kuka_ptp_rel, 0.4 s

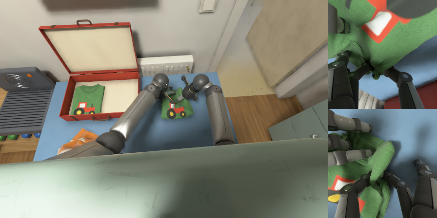R joints 11 -2 7 78 -42 -74 97, 561 -162 22, 21 22 -95, 49 -87 -9, 6, tips 0 -26 144, 23 78 145, 0 -2 144, -23 89 139. L joints 23 -9 -32 61 -5 -75 -20, 572 -36 21, 19 -5 -98, -52 84 -14, 4, tips 0 1 143, 23 -78 145, 0 -20 146, -23 -86 142. Torso joints 819. Base. Head -5 64. Camera 115 -6 805, 44 -4 -90, -8 -100 0

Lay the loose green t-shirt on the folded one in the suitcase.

R: PTP_REL {A1 -1.57, A2 0.12, A3 -1.04, A4 3.56, A5 0.68, A6 -0.17, A7 0.59}
R: GRIP(0.1)
R: SET_ring({ring_x 0.0, ring_y -1.6, ring_z 0.9})
L: PTP_REL {A1 -0.82, A2 0.90, A3 -1.18, A4 3.15, A5 0.42, A6 -1.11, A7 0.40}
L: GRIP(0.0)
